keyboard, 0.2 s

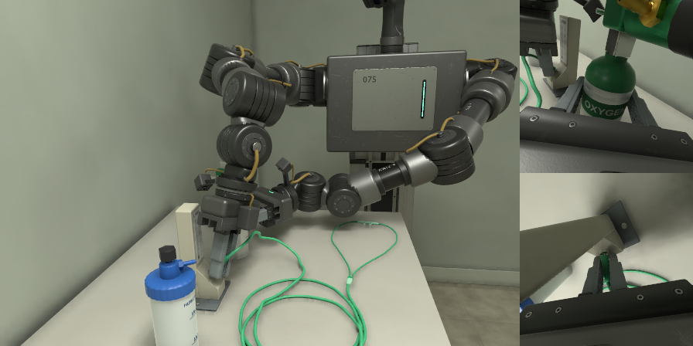R -80 326 605, -23 95 -23, 47 32 82, 11. L -75 296 763, -83 5 -56, -56 1 83, 63. Camera 1229, -1 26 97, 100 4 0

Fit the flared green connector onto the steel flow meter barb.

R> a1 f1 i1 q1 x11 L> x9
